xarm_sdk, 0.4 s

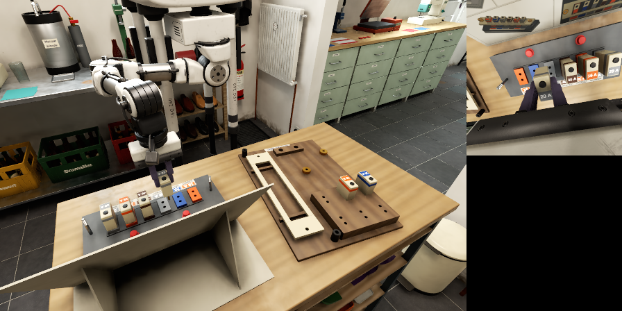R 585 -330 144, 0 1 -100, -7 -100 -1, 25. Base. Camera 1095 -418 579, -69 41 -60, 51 86 -1
arm.set_servo_cartesian([584.8, -330.4, 143.8, -179.3, 0.2, -3.8])
arm.set_gripper_position(193)
base.move(0.0, 0.0, 0.0)

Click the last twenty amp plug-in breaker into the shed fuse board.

arm.set_servo_cartesian([574.8, -344.6, 129.2, -179.7, 0.3, -3.1])
arm.set_gripper_position(0)
base.move(-0.1, -0.1, 0.0)
